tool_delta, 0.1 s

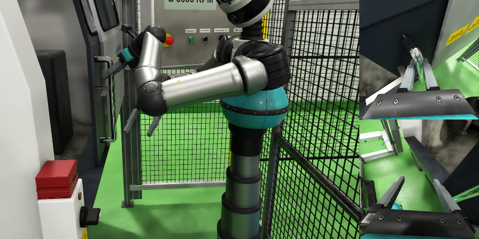R -135 379 1027, -32 57 -76, -91 4 42, 80. L -240 204 1104, -72 60 34, 43 0 90, 20. Camera 1392, 0 31 95, 100 -1 0

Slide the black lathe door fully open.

R499501500500500500500 L511538519496500502494
